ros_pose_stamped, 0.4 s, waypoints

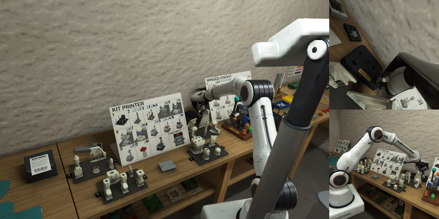R 855 -47 71, 24 -32 -92, 91 41 9, 3, tips 22 51 176, 22 86 178, 10 64 88, -14 61 80, -31 59 72. Base. Camera -382 518 853, 83 -22 -51, -22 -97 6
pose: {position: {x: 0.8548, y: -0.0471, z: 0.0715}, orientation: {x: 0.539, y: 0.818, z: -0.070, w: 0.191}}
gripper: {position: 0.0032}
thumb: {thumb_x: 0.0218, thumb_y: 0.0505, thumb_z: 0.1764}
index: {index_x: 0.0222, index_y: 0.0858, index_z: 0.1777}
middle: {middle_x: 0.0096, middle_y: 0.0643, middle_z: 0.0883}
ring: {ring_x: -0.0143, ring_y: 0.0612, ring_z: 0.0797}
little: {little_x: -0.0314, little_y: 0.0593, little_z: 0.0724}
base: {forward: 0.0000, left: 0.0000, turn_left: 0.000}

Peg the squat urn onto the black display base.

pose: {position: {x: 0.8531, y: -0.0472, z: 0.0691}, orientation: {x: 0.518, y: 0.831, z: -0.066, w: 0.191}}
gripper: {position: 0.0000}
thumb: {thumb_x: 0.0226, thumb_y: 0.0591, thumb_z: 0.1739}
index: {index_x: 0.0231, index_y: 0.0786, index_z: 0.1758}
middle: {middle_x: 0.0095, middle_y: 0.0643, middle_z: 0.0887}
ring: {ring_x: -0.0147, ring_y: 0.0613, ring_z: 0.0797}
little: {little_x: -0.0307, little_y: 0.0590, little_z: 0.0729}
